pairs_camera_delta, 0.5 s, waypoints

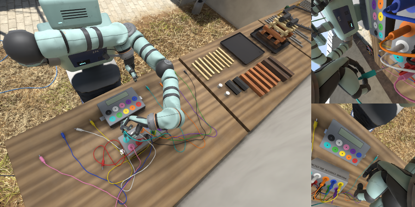R -88 -99 660, 41 91 5, -6 -3 100, 11, tips 14 23 90, 14 56 92, 5 36 62. L -126 121 562, -68 74 1, 72 66 -22, 2, tips 14 -28 90, 17 -49 92, 5 -38 52. Base. Camera 1584, 14 -46 -88

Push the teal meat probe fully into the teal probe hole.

R: position x=+0 y=+0 z=+0 grip=-1 thumb thumb_x=+0 thumb_y=+0 thumb_z=+0 index index_x=+0 index_y=+0 index_z=+0 middle middle_x=+0 middle_y=+0 middle_z=+0 | L: position x=-7 y=+0 z=+2 rotation rx=+6.7 ry=+3.2 rz=-0.6 grip=-2 thumb thumb_x=+2 thumb_y=-8 thumb_z=-3 index index_x=+0 index_y=+8 index_z=-4 middle middle_x=+0 middle_y=+0 middle_z=+0 | base forward=+0 left=+0 turn_left=+0.0
